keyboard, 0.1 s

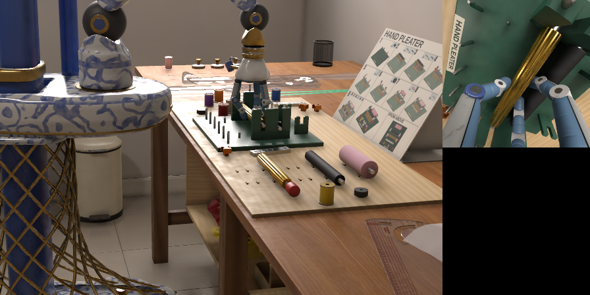R 88 475 1885, 0 100 -2, 98 0 21, 32, tips 0 -17 148, 19 17 150, -22 19 151. Base. Camera 1338, 1 29 96, 100 -2 0

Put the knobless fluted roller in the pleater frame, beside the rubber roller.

> f2 x15
